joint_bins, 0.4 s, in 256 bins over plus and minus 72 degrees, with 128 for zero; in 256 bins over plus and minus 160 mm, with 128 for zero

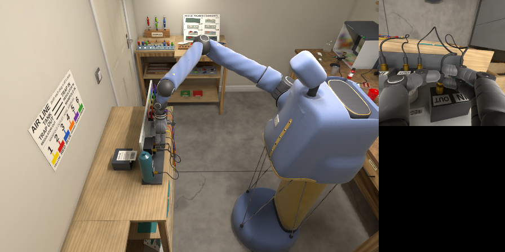R joints 112 27 -108 97 -65 20 72, 810 -14 1033, 5 24 -97, -5 97 24, 3, tips 0 -15 158, 15 9 159, -15 12 160. Torso joints 651. Base. Camera 656 935 2076, -1 -73 -69, -100 1 0

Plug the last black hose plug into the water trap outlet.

131 121 125 123 120 130 125 0 128 128 128 128 128 128 128 128 128 128 128 128 128
